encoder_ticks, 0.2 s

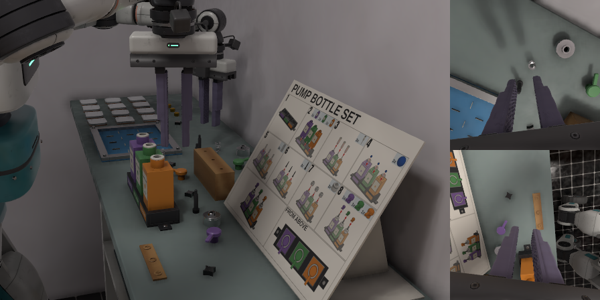R joints 127 54 -105 112 -64 96 -25, 390 -240 229, 0 0 -100, -99 14 0, 21. L joints 99 47 -102 78 -83 87 -107, 539 323 89, -1 0 -100, 68 -74 0, 27. Torso joints 327. Base. Camera 307 -1092 509, 18 93 -33, 98 -18 2
3495,2659,848,3323,1315,3138,1759,21,3176,2587,893,2937,1108,3038,826,27,327,0,0,2048

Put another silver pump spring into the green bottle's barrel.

3496,2658,848,3325,1314,3139,1761,21,3134,2557,889,2888,1090,2996,780,27,327,0,0,2048
